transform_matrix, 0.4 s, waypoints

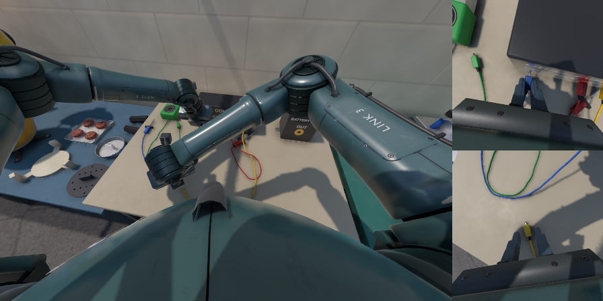R 354 139 49, 38 18 -91, 43 -90 -1, 30. L 588 59 62, 40 -11 -91, -25 -97 0, 13. Base. Head -4 52. Camera 104 -6 488, 62 -5 -79, -7 -100 0
right matrix: 0.821 0.428 0.376 0.354 0.387 -0.904 0.184 0.139 0.419 -0.005 -0.908 0.049; gripper: 0.030
left matrix: 0.881 -0.249 0.401 0.588 -0.225 -0.968 -0.108 0.059 0.416 0.005 -0.910 0.062; gripper: 0.013
base: 0.000 0.000 0.000
head: -0.074 0.904

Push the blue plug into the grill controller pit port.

right matrix: 0.821 0.429 0.376 0.354 0.387 -0.903 0.184 0.139 0.419 -0.006 -0.908 0.049
left matrix: 0.879 -0.248 0.406 0.604 -0.224 -0.969 -0.106 0.056 0.420 0.002 -0.908 0.062; gripper: 0.000
